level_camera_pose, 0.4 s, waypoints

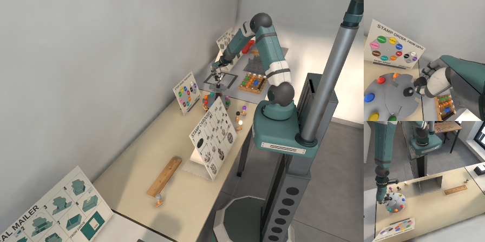R 241 860 1617, 9 99 5, -46 0 89, 24, tips 15 26 124, 23 64 125, 7 65 126. Base. Camera 1139, 0 61 79, 100 -1 0
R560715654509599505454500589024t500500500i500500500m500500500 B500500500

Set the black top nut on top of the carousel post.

R563718651509599508453497588009t501517495i500492498m499490496
